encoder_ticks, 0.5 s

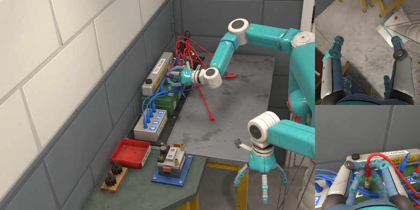R joints 75 62 -86 110 1 -89 -115, 614 -351 980, 88 -46 -14, -42 -58 -70, 14, tips 0 -11 122, 12 0 122, 0 16 122, -15 0 122. L joints 118 97 -109 132 -72 78 -38, 328 346 984, 0 -1 -100, -1 -100 1, 126, tips 0 73 123, 73 0 123, 0 -73 123, -73 0 123. Torso joints 390. Base. Camera 528 1243 1881, 8 -83 -55, -100 -4 -9
2902,2751,1066,3299,2062,1033,736,14,0,-11,122,12,0,122,0,16,122,-15,0,122,3389,3150,810,3555,1233,2934,1610,126,0,73,123,73,0,123,0,-73,123,-73,0,123,390,0,0,2048

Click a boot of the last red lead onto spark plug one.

2899,2752,1071,3301,2082,1040,735,0,0,2,114,-8,0,109,0,-6,109,6,0,110,3389,3150,810,3555,1233,2934,1610,126,0,73,123,73,0,123,0,-73,123,-73,0,123,390,0,0,2048
